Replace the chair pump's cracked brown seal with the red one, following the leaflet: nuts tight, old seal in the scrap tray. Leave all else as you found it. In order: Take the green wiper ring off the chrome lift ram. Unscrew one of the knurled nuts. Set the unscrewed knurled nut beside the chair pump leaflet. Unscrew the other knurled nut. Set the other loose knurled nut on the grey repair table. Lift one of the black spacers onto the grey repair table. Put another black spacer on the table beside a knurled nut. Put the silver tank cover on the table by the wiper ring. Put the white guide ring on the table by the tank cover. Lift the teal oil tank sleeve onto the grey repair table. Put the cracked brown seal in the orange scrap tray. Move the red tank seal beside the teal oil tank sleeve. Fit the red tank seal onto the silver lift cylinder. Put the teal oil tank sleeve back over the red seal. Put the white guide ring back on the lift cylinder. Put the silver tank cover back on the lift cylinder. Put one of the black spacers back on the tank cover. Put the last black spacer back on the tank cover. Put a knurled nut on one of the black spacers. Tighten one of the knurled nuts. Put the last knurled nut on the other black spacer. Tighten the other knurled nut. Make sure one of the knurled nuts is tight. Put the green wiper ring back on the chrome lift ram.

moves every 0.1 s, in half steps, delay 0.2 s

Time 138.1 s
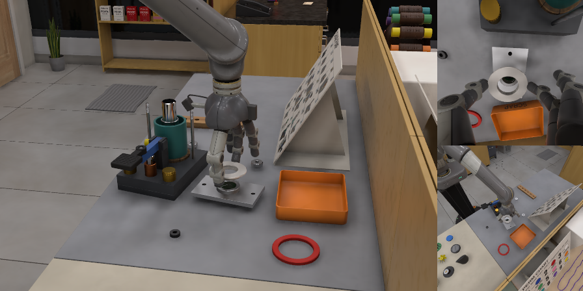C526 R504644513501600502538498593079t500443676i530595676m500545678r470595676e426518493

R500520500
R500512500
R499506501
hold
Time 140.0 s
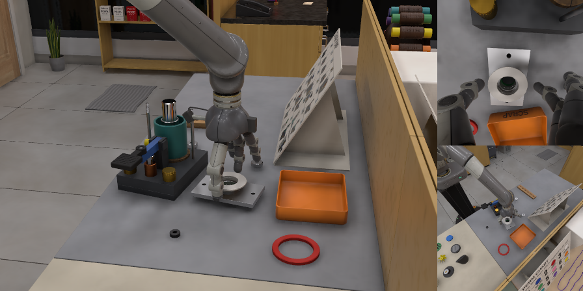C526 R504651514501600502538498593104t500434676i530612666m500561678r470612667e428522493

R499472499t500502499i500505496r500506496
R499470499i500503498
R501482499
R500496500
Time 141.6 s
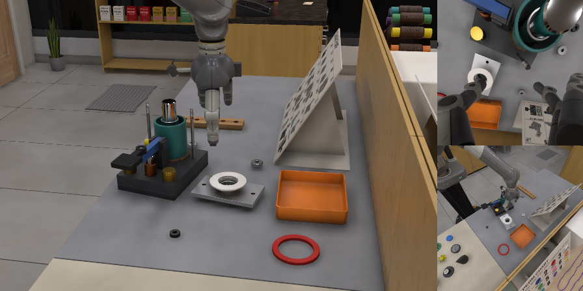C526 R496628539501600501500499600099t500438676i530621661m500560678r470625657e419509501

R433472533500472500500i500503497
R425484519500472500500
R430492506500476503500
R442496498500480503500
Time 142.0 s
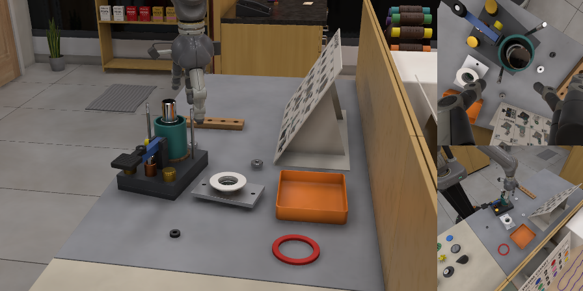C526 R483620549500600502477499597099t500438676i530622659m500560678r470625657e412501503

R456500496501484501500
R468500497501490501500
R483500496
hold
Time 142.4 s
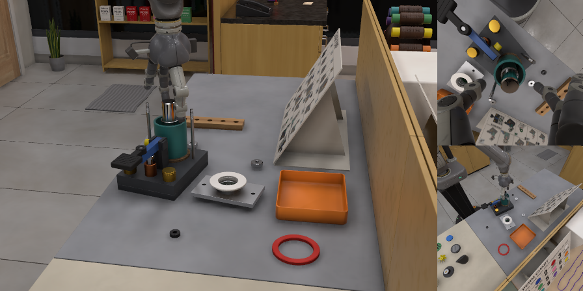C526 R471620549500600502463498593099t500438676i530622659m500560678r470625657e405495501

R500502500499500501500
hold
hold
R500498500
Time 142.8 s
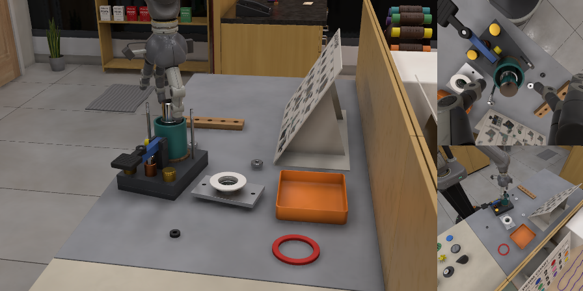C526 R469620549499600501462498592099t500438676i530622659m500560678r470625657e404494501

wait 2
R499520499e505504509
R499542499501498499500
R499548501
R500542500
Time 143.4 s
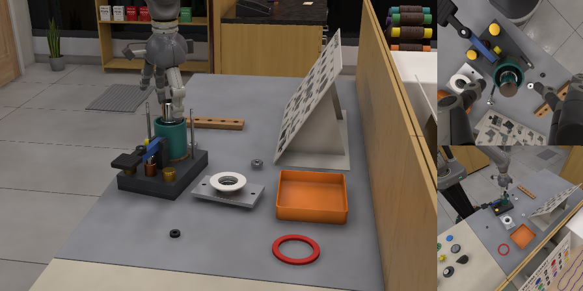C526 R469621549499600501462498592099t500438676i530622659m500560678r470625657e405494502

R499532499
R499522499
R500510500
hold
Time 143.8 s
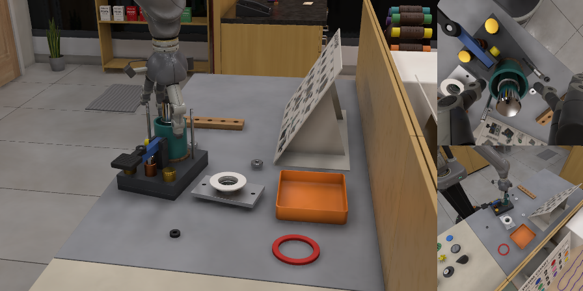C526 R469631549499600502461498592099t500438676i530622659m500560678r470625657e409498503

hold
Rt500504500i500503498m500496500
Rt500512500m500488500
Rm500488500
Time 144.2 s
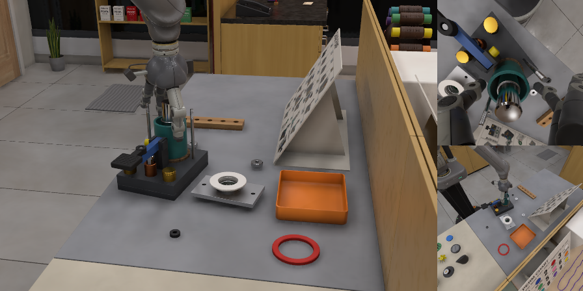C526 R469632549500600502461498592099t500438676i530622659m500560678r470625657e409498503

Rm500495500
Rt500494500
Rt500498500i500498502m500493499r500498502
Rt500509499i500494505m500479497r500493506
Rt500519498i500493506m500469494r500493506
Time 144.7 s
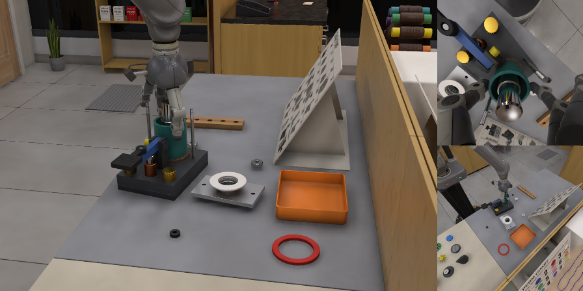C526 R469632549500600502461498592081t500446676i530625657m500550678r470625657e409498503

Rt500520498i500492506m500471494r500492506
Rt500521497i500492506m500470490r500492506
R499496499i500492506r500492506
R499484499t500521498i500492505r500492505
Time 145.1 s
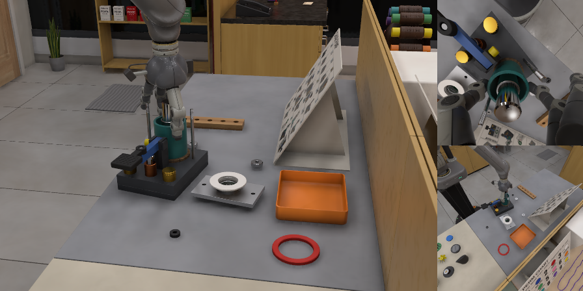C526 R469632549500600502461498592074t500446676i530618663m500544677r470617663e409498503

R500464500t500520498i500492505m500472492r500492505
R500440500t500519498i500492505m500473492r500492505
R500418500i500492505m500474493r500492505
R500404500t500518498i500492504m500475493r500493504
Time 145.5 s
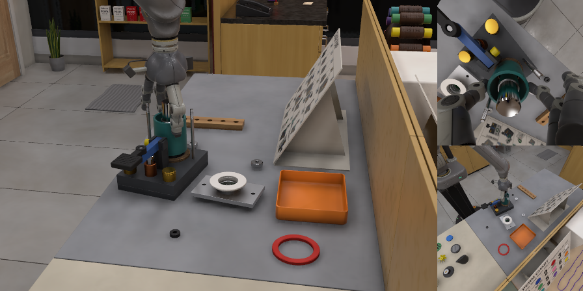C526 R469629549500600502461498592074t500447676i530607670m500543676r470607670e407497502

R500398500m500476494
R501396501t500517499i500496502
R507402505i500497501m500477494r500498501
R537430523t500516498i500497501
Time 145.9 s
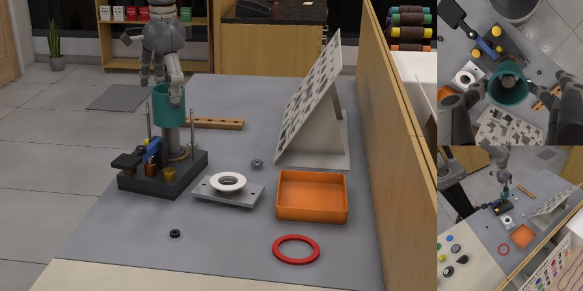C526 R469609549500600502461498592074t500447676i530598675m500544676r470599675e398489500

R570466542
R588500553r500499500
R585520553
R570544545
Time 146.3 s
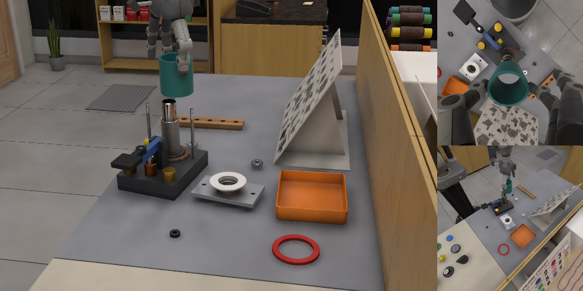C526 R477593554500600502461498592074t500447676i530594676m500544676r470598676e399490502

R559566536t500515499m500478495r500498501
R550584528t500518498m500473493
R540592523t500520498m500471493
R532592520m500471492
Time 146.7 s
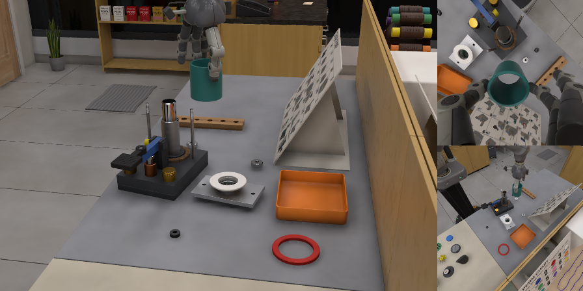C526 R492601563499600502461498592074t500447676i530594676m500544676r470597676e415506511

R530588519
R528580516
R522570512
R515552508
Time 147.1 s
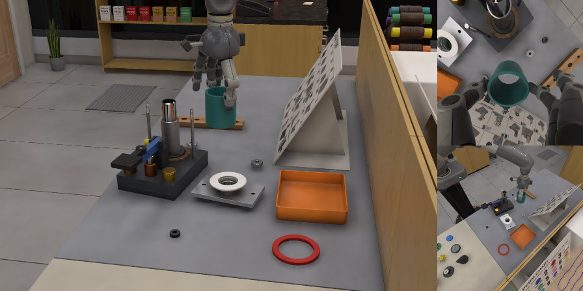C526 R501624569499600502461498592074t500447676i530594676m500544676r470595677e425521516

R508536503
R504516502
hold
R499496501
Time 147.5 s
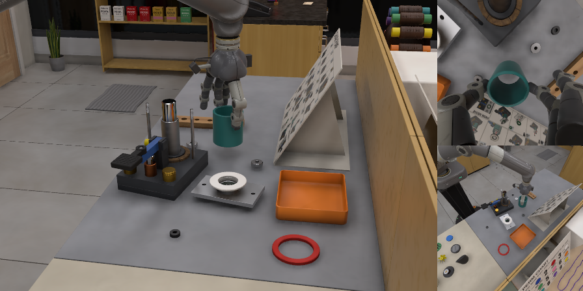C526 R505636571499600502461498592074t500447676i530594676m500544676r470595677e429530519

hold
hold
R499510499
R500522497
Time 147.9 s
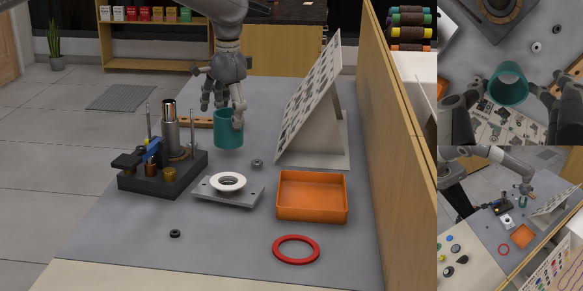C526 R505637571499600502461498592074t500447676i530594676m500544676r470595677e429531519

R500528497
R500524500
R497518500
R500510500
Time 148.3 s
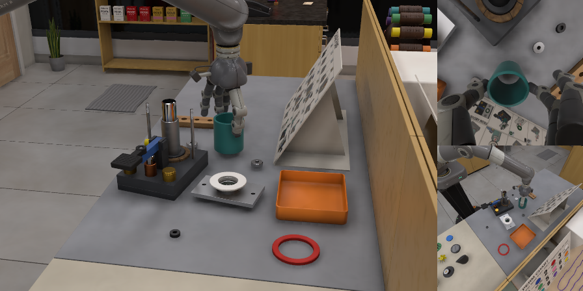C526 R505641571500600502461498592074t500447676i530594676m500544676r470595677e430533519

hold
hold
hold
R499500499t500516498m500478495
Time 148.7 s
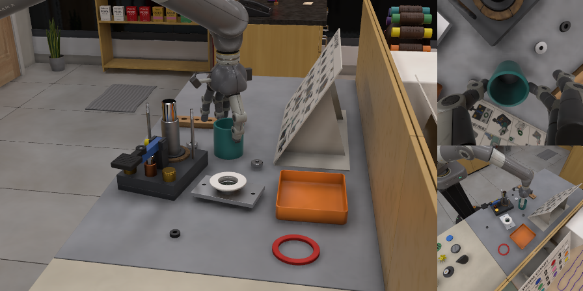C526 R505644571500600502461498592074t500447676i530594676m500544676r470595677e430534520

Rt500505500m500492499
Rt500499500m500500501
Rt500498500m500502502
Rt500497501m500502502
Rt500496501m500503501
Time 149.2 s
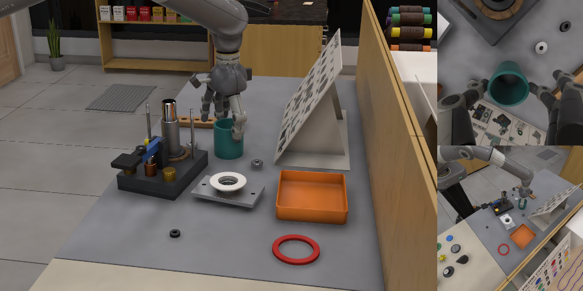C526 R505644571500600502461498592076t500446676i530594676m500545676r470595677e430534520

hold
Rt500497500i500509496m500506500r500509496
R500498500t500495499i500519490m500511500r500517491
R500484500i500520488m500510500r500517490
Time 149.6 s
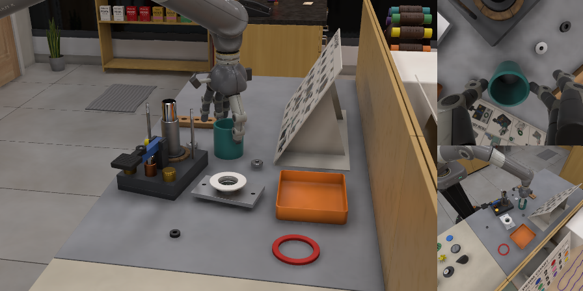C526 R505645571500600502461498592083t500442677i530594676m500549678r470595677e430534520

R500466500t500497499i500516489m500507500r500513491
R500454500t500499500i500513490r500511491
R500452500i500509493r500511491
R500470500
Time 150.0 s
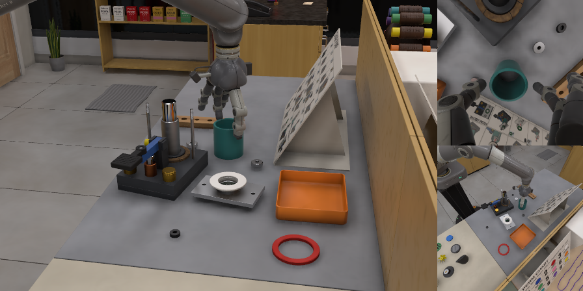C526 R505639571500600502461498592099t500437676i530617663m500559678r470614666e430532519

Ri500502498r500505496
R499500499499500501500i500501499
R500500500i500501499
hold
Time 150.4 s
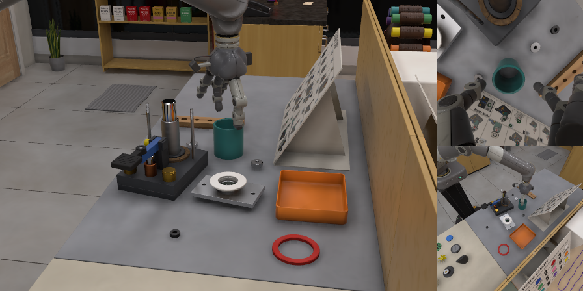C526 R505634571500600502461498592099t500437676i530624658m500560678r470624658e428529519

R499498499500502500500t500504500m500496500
R499484499500508500500t500511500m500489500
R494468497500516500500t500503500i500499501m500495500r500499501
R486454494500524500500i500501500m500498500r500501500
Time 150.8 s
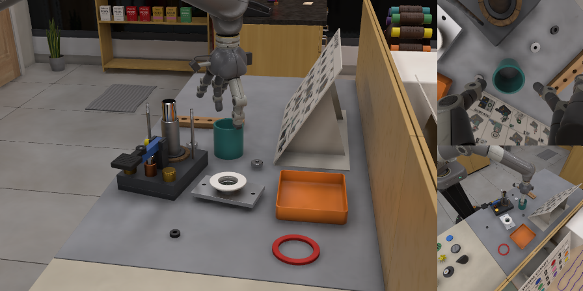C526 R505634571499600502462498593096t500439676i530624657m500558678r470624657e428529519

R477448489499530499500t500499500m500496500
R470448484497532500500t500501500m500496500
R465450483499530501500t500503500
R463452482499530501500t500504500
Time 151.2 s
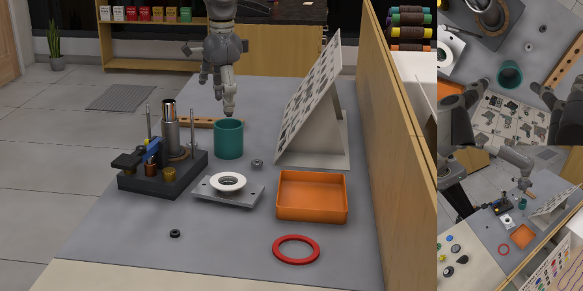C526 R501624569501600501481499598086t500442676i530625657m500552678r470624657e424521518

R460454480499530501500t500504500
R460456480499530501500t500504500
R461458481499530501500i500500499m500494500r500500499
R468464483499526501500i500501499m500499500r500501499
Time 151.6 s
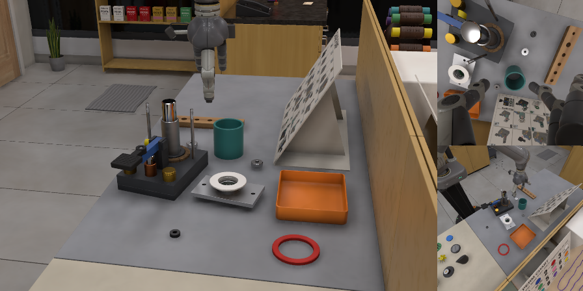C526 R493613565501600500505500600081t500446676i530624658m500550678r470624658e416508515

R475472487500526503500i500503497m500501500r500503497
R486486494500548503500r500503497
R496496498500576500500r500504496
R499502501500586500500
